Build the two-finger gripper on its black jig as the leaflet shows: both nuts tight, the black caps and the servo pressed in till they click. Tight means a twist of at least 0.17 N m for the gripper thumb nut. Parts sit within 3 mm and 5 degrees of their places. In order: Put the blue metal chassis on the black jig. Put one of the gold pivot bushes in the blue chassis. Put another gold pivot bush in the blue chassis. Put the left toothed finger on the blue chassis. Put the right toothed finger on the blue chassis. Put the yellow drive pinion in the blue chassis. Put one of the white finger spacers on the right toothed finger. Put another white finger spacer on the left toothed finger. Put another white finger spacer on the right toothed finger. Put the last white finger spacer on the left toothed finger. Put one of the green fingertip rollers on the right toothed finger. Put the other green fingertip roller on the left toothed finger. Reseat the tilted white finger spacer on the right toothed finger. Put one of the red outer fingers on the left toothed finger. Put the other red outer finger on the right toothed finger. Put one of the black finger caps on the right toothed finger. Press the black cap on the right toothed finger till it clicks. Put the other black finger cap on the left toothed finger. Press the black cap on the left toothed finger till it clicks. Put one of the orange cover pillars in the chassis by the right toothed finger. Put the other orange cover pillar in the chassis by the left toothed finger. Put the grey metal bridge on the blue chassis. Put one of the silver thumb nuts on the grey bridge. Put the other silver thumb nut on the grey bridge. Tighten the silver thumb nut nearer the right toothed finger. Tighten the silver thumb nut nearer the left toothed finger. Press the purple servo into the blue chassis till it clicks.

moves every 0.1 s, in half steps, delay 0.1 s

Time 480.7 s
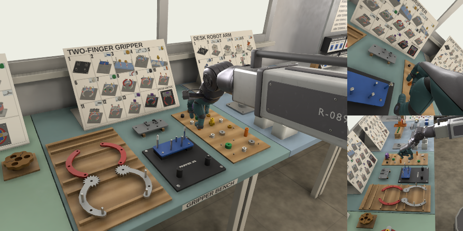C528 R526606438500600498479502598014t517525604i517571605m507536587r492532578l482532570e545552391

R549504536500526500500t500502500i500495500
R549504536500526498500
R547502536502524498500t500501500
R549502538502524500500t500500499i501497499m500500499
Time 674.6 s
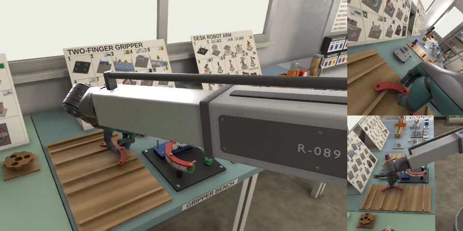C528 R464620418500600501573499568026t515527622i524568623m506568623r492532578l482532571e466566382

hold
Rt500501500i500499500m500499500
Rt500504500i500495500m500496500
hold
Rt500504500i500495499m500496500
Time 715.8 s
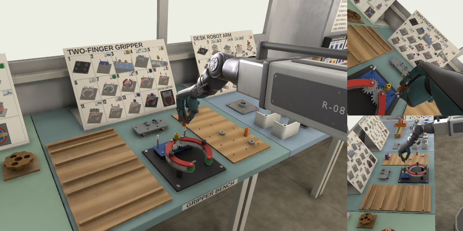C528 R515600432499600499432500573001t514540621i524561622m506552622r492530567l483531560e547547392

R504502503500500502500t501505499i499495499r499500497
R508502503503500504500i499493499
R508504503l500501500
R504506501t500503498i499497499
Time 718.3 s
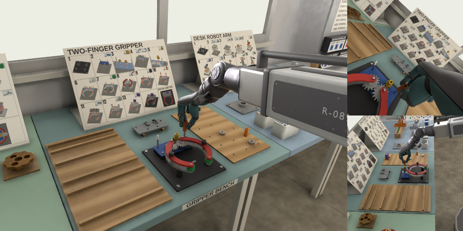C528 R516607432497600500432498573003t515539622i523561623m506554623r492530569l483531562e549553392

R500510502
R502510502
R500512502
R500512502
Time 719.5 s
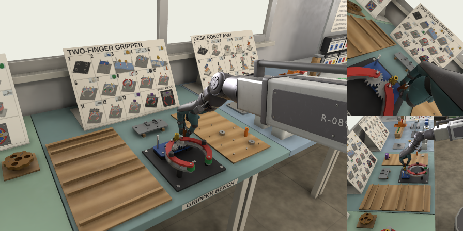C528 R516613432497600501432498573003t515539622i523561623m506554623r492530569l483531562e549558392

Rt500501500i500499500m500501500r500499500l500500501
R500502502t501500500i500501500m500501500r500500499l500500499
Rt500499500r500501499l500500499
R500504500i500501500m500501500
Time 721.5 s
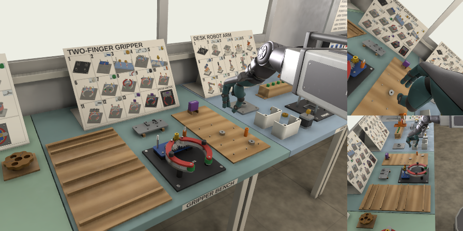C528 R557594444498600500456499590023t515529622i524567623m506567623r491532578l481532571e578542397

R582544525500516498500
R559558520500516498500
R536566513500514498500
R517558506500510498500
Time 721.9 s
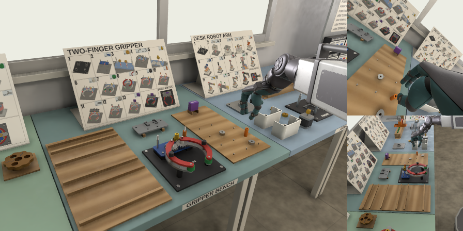C528 R571605449498600500466499594023t515529622i524567623m506567623r491532578l481532570e586552400

R506544501500506498500
R500524500
R498508500
hold
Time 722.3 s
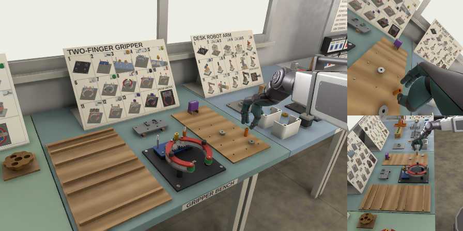C528 R572611449499600500469500595023t515529622i524567623m506567623r491532578l481532570e586556400

hold
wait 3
R500518502
R498534502
R498536502
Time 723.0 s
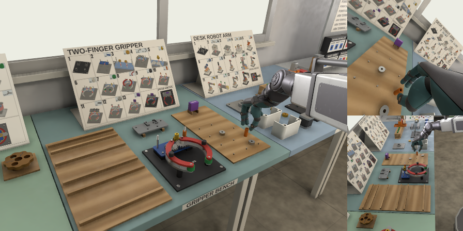C528 R572615449499600500469500595023t515529622i524567623m506567623r491532578l481532570e586559400

R500530500
R500516500
hold
hold
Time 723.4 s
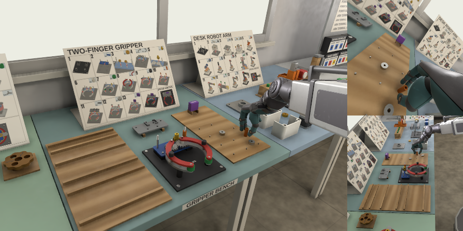C528 R572619449499600500469500595023t515529622i524567623m506567623r491532578l481532570e586563400

R500500502t500502500i500497500m500499500
Rt500505500i500494499m500496500
Ri500494499
Rt500505500i500495499m500496500
Rt500505500i500498500m500496500
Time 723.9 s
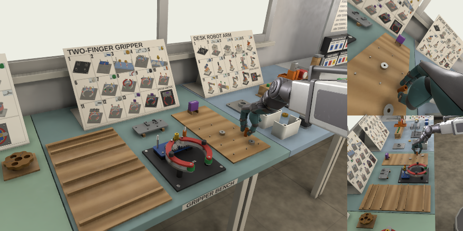C528 R572619449499600500469500595013t515534622i524560622m506563623r491532578l481532570e586563400

Rm500496500
Rt500503500i500499500m500496500
Rt501500500i500501500m500499500
Rt501505498i500498500m500499499r500499499
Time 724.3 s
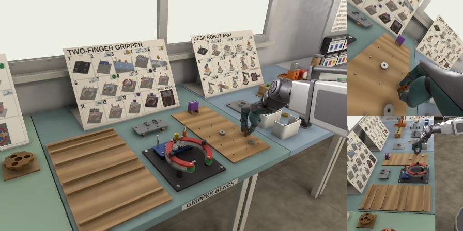C528 R572619449499600500469500595007t515537622i524559622m506559623r491532578l481532570e586563400

Rt501509496i499496499m500497498r500499496l501499496
R500498500t500506498i499497499m500498499l502499496
R498484500i499497499m500497499r500499496l502499496
R496466501t501505498i500496499r500499496l502500496
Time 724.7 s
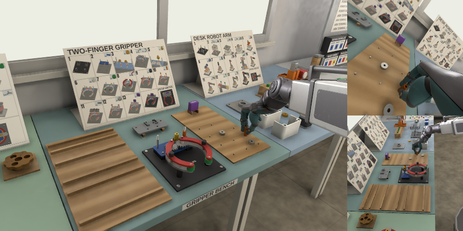C528 R572617449499600500469500595005t515539621i523559622m506558622r491531575l483531566e586561400

R483448494t501506498r500499496l502500496
R464438489r500499496l501500496
R439446478t501507497i499496499r500499496l501499496
R417460469t501508497m500496498r500499496l500500497
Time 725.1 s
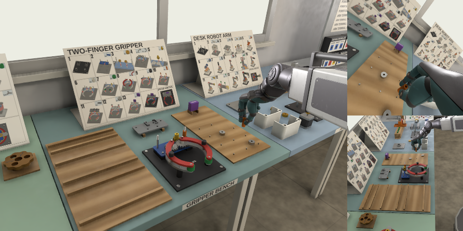C528 R564605446499600500469500595004t515539621i524559622m506558622r492529570l483531561e580551396

R407472466t501509497i499495499r500499496l500500497
R402482465r500500496
R402486465i499494498m500495498r500500496
R402488465t501510496r500500496l501500499
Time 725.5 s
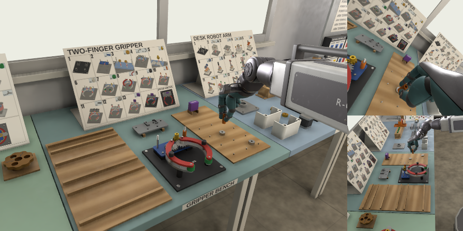C528 R543600437499600500469500595004t515539621i524558622m506558622r492529566l483531557e563547389

R402488463
R404488462
R404488464
R402488465
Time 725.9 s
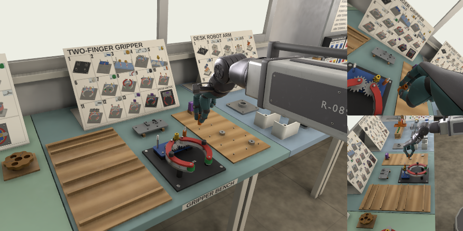C528 R521598429500600500469500595003t515539621i524558622m506558622r492529565l483531556e545545382

R402488465
R404492464
R413498467
R426508472
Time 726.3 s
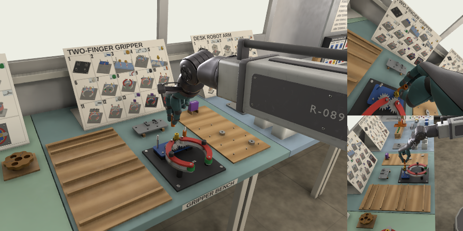C528 R500596421500600500469500595003t515539621i524558622m506558622r492529564l483531556e528544376

R451520482
R475528493
R492520499
hold
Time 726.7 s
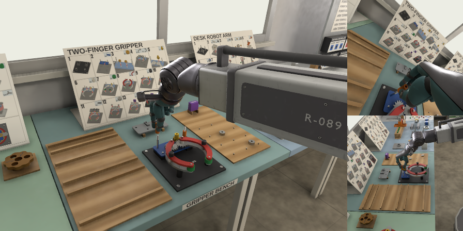C528 R493600418499600500469500595003t515539621i524558622m506558622r492529564l483531556e522547374

hold
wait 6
Rt502509497
hold
hold
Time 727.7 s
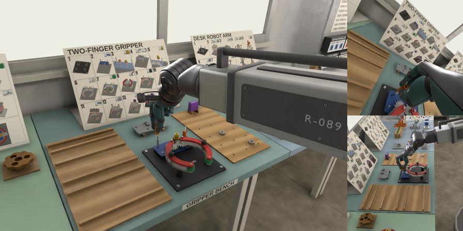C528 R493600418499600500469500595003t515539621i524558622m506557622r492529564l483531556e522547374

hold
R504502499504500501500
R504504499
R502506500
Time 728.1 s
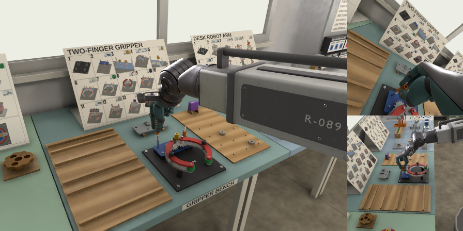C528 R493601418498600502469498595003t516539622i524558622m506557622r492529564l483531556e523548373

R500506502
R500506502
R502508502
R502510502
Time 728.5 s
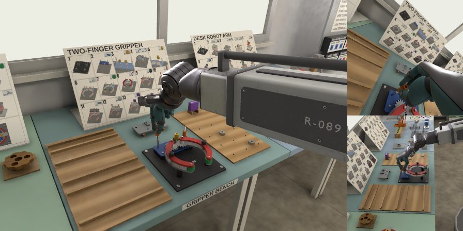C528 R493602418498600502469498595003t516539621i524558622m506557622r492529564l483531556e523549373

R500510502
R500510502
R500510502
R500512502
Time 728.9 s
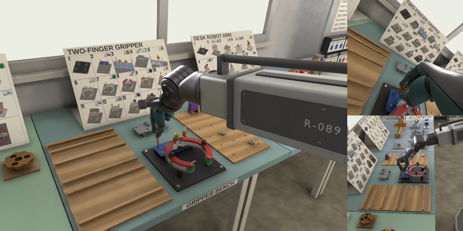C528 R494604418498600502469498595003t516539622i524558622m506557622r492529564l483531556e523551373

R500512502
R500512502
R502510502t501510496i498494499m500497499
R500510502
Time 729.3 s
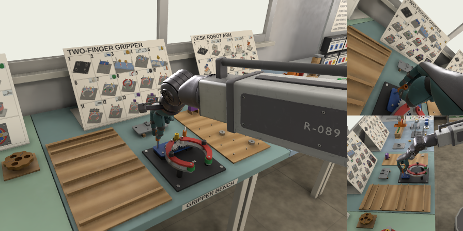C528 R494607418498600502469498595003t516539622i524558622m506557622r492529564l483531556e522553373

R500510502
R500510502
R500512502
R500512502
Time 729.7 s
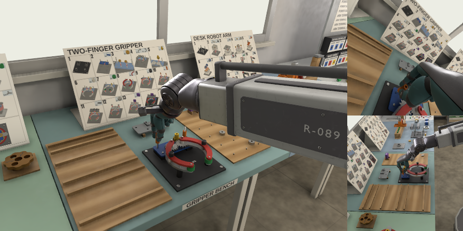C528 R493609418498600502469498595004t515539621i523558622m506558622r492529564l483531556e522555374

R502512500
R502512502
R500510502
R500510502
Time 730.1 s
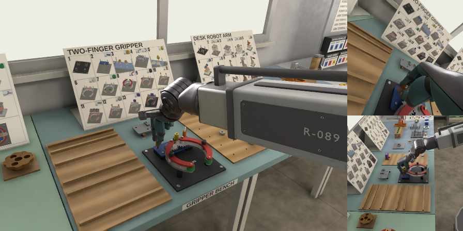C528 R494612418498600502469498595004t515539621i523558622m506558622r492529564l483531556e522557374

R500508502
hold
hold
R500502502t501507498i499496499l500500501
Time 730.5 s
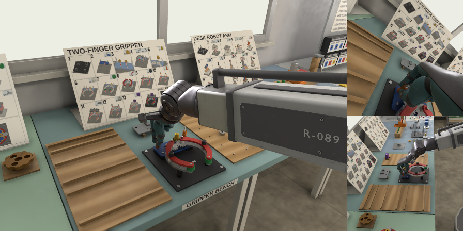C528 R493613418498600502469498595004t515539621i523558622m506558622r492529564l483531556e522558374

Rt500502499i500499499m500499499r500500499l500500501
R502504500t500500499i500501500m500501500r500500501l501500500
Rt500499500r500500501l501500500
R500502502m500501500r500500499
